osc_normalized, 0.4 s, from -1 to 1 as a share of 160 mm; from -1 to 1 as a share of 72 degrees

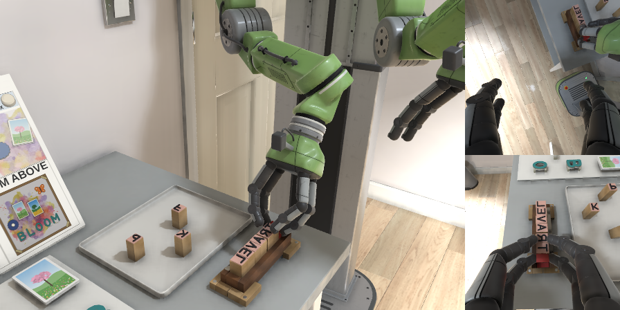R 459 102 62, 59 -6 -81, -11 -99 0, 13, tips 18 -14 147, 18 15 147, -18 16 147, -18 -16 147. L 365 324 209, 26 -14 -96, -47 -88 0, 126, tips 18 74 147, 18 -74 147, -18 -74 147, -18 74 147. Camera 1004 335 485, -78 -44 -45, -50 87 0

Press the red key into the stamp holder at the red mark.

[0.000, 0.000, -0.030, 0.000, 0.000, 0.000, 0.41, 0.000, -0.072, -0.002, 0.000, 0.078, 0.002, 0.000, 0.099, 0.011, 0.000, -0.095, 0.012, 0.000, 0.000, 0.000, 0.000, 0.000, 0.000, -1.00, 0.000, 0.000, 0.000, 0.000, 0.000, 0.000, 0.000, 0.000, 0.000, 0.000, 0.000, 0.000]
